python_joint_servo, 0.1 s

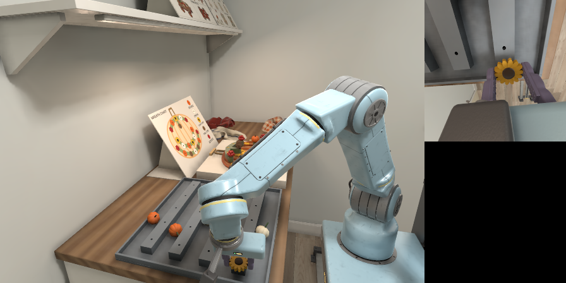R joints -61 33 -18 93 -25 79 108, 417 347 909, 2 -28 -96, -100 -10 1, 41. Torso joints 408. Base. Camera 291 802 1363, 30 -89 -34, -95 -31 -4
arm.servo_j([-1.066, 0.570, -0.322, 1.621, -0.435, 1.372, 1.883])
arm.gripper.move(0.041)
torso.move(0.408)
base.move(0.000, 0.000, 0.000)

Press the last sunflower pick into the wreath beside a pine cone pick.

arm.gripper.move(0.032)
